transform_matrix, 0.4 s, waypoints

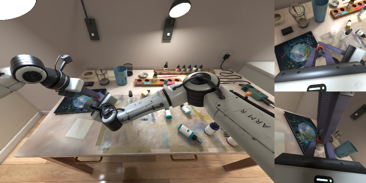R 537 213 76, 79 52 -33, 61 -60 51, 32. L 513 221 117, 47 -24 -85, -29 -95 11, 31. Base. Head -2 42. Camera 154 -3 460, 74 -3 -67, -3 -100 0
right matrix: -0.072 0.614 0.786 0.537 0.607 -0.599 0.523 0.213 0.792 0.515 -0.329 0.076; gripper: 0.032
left matrix: 0.831 -0.292 0.473 0.513 -0.195 -0.950 -0.243 0.221 0.520 0.110 -0.847 0.117; gripper: 0.031
base: 0.000 0.000 0.000
head: -0.034 0.732

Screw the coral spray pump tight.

right matrix: -0.072 0.613 0.787 0.537 0.606 -0.599 0.523 0.213 0.792 0.515 -0.329 0.076; gripper: 0.025
left matrix: 0.831 -0.293 0.473 0.498 -0.197 -0.950 -0.243 0.228 0.520 0.108 -0.847 0.144; gripper: 0.040
head: -0.032 0.731
